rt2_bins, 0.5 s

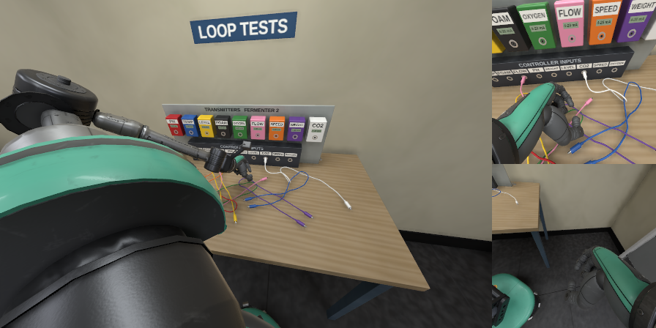R 343 -434 178, -23 39 -89, 97 18 -17, 12, tips 17 28 106, 18 66 108, 6 43 74, -10 40 66, -21 39 60. L 388 456 92, 39 -33 -86, -56 -82 6, 12, tips 18 -28 106, 18 -66 108, 7 -44 74, -10 -40 66, -21 -39 60. Base. Head 52 37. Camera 87 68 559, 45 63 -64, 78 -62 -6

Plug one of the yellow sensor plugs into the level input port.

0 128 128 128 128 128 128 223 128 128 128 128 128 128 128 128 128 128 128 128 128 128 128 105 118 126 131 125 57 225 128 128 128 128 128 128 128 128 128 128 128 128 128 128 128 128 128 128 128 128
